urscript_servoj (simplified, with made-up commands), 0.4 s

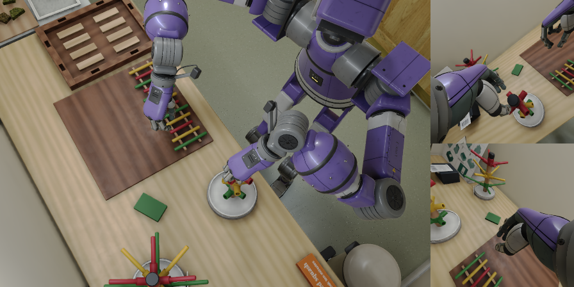R joints 126 60 -95 110 87 -65 42, 503 -182 223, -17 13 -98, 96 24 -14, 14, tips 15 32 125, 24 61 125, 6 61 125, -10 40 66. L joints 110 36 -59 110 76 -99 52, 475 74 295, -17 -1 -99, -94 29 16, 39, tips 15 -20 124, 24 -74 125, 6 -74 125, -10 -41 66. Torso joints 459. Base. Camera 817 237 1266, -32 -25 -92, -72 69 6
right: servoj([2.1916, 1.0471, -1.6577, 1.9186, 1.5169, -1.1378, 0.7263])
right: rq_move(218)
right: set_thumb([0.015, 0.032, 0.125])
right: set_index([0.024, 0.061, 0.125])
right: set_middle([0.006, 0.061, 0.125])
right: set_ring([-0.010, 0.040, 0.066])
left: servoj([1.9115, 0.6360, -1.0345, 1.9275, 1.3264, -1.7318, 0.9095])
left: rq_move(151)
left: set_thumb([0.015, -0.020, 0.124])
left: set_index([0.024, -0.074, 0.125])
left: set_middle([0.006, -0.074, 0.125])
left: set_ring([-0.010, -0.041, 0.066])
set_torso([0.459])
set_base([0.000, 0.000, 0.0000])

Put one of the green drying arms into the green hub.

right: servoj([2.0477, 1.2160, -1.6204, 1.8477, 1.7388, -0.9964, 0.1133])
right: rq_move(217)
right: set_thumb([0.014, 0.032, 0.125])
right: set_index([0.023, 0.061, 0.125])
left: servoj([1.9214, 0.5942, -1.0591, 1.9388, 1.3131, -1.7680, 0.9777])
left: rq_move(150)
set_base([0.000, 0.000, -0.0001])
